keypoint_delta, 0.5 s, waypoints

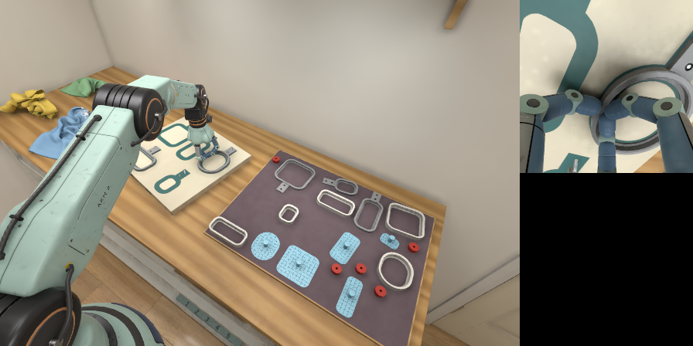R -179 702 745, 7 100 -5, 73 -9 -67, 3, tips 0 -15 132, 5 4 132, -5 4 131. Base. Camera 1551, 3 72 69, 100 -4 0

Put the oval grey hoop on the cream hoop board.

R500500500488501512513498489t500497500i510505501m490505501 B500500500
